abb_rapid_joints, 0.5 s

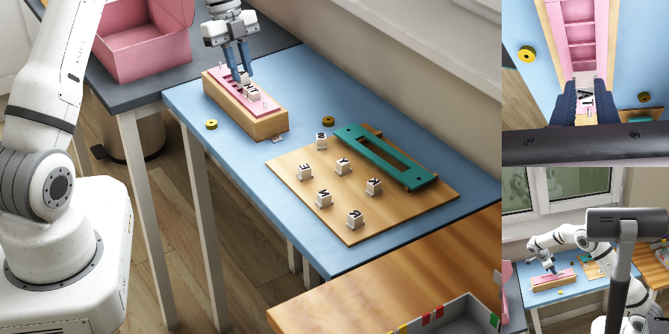R joints -59 39 87 -18 67 134, 406 447 97, 15 -31 -94, 91 41 1, 19. Torso joints 434. Camera 398 -949 877, 0 81 -59, 99 -7 -9
MoveAbsJ [-58.8,39.0,86.6,-18.3,67.1,133.6], vmax, fine, tool0;
g_MoveTo 19.0;
Set_torso [434.1];

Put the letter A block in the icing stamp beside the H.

MoveAbsJ [-58.8,40.3,87.1,-18.6,65.3,134.2], vmax, fine, tool0;
g_MoveTo 13.1;
